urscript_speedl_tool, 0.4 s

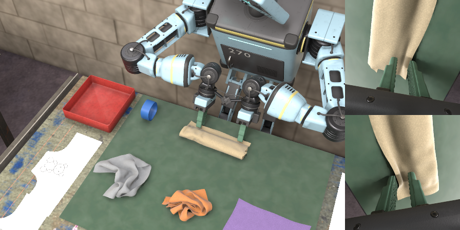R 67 1276 1066, -19 90 -39, -41 -43 -81, 20. L 218 1273 991, -18 90 -39, 40 43 81, 20. Base. Camera 2158, -3 75 66, 100 3 0

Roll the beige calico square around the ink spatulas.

speedl(in_tool([0.002, 0.016, -0.070, 0.24, -0.01, 0.02]), a=5) # right
rq_move(185) # right
speedl(in_tool([-0.002, -0.013, -0.064, -0.23, 0.01, 0.00]), a=5) # left
rq_move(186) # left
set_base([0.000, 0.000, 0.000])
